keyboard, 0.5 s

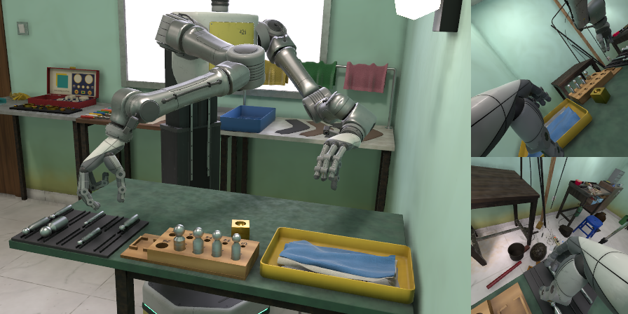R -291 404 1005, 26 95 -17, -94 22 -25, 40, tips 14 22 134, 26 79 135, 7 79 135, -11 44 71. L 243 375 1110, -25 87 -42, 44 49 75, 93, tips 10 4 133, 25 -106 136, 6 -106 136, -11 -107 132. Base. Camera 1303, 1 28 96, 100 -2 0

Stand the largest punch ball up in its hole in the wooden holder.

R> a41 f3 w12 i15 e11 j4 x1
